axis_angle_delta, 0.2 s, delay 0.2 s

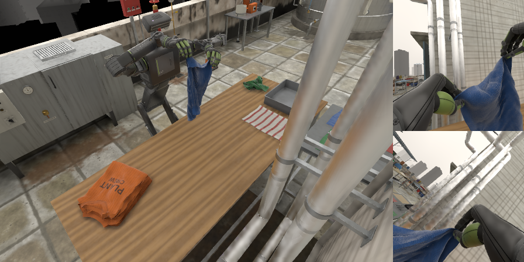R 502 -115 605, 77 -1 -64, 63 19 75, 0, tips 15 42 123, 16 58 126, 4 56 125, -13 50 122, -28 52 109. L 491 75 484, 50 -68 -54, -77 -6 -64, 0, tips 15 -40 125, 22 -53 126, 2 -47 126, -12 -47 121, -28 -49 109. Base. Camera 1357 -870 1113, -54 49 -68, 70 71 -4

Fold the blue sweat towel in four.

right position: 0.3 -0.3 -1.6; rotation: -0.03 0.94 0.34 1.5; thumb: 0.4 2.5 -1.3; index: 0.3 -2.0 -0.8; middle: 0.0 -0.8 -0.3; ring: 0.0 0.0 0.0; little: 0.0 0.0 0.0
left position: 0.4 1.6 1.3; rotation: 0.93 -0.21 0.29 13.0; gripper: 0.0; thumb: 0.4 -3.2 -1.6; index: -0.2 2.0 -0.9; middle: 0.3 0.8 -0.5; ring: 0.0 -0.1 0.0; little: 0.0 -0.1 0.0
base: 0.0 0.0 0.0
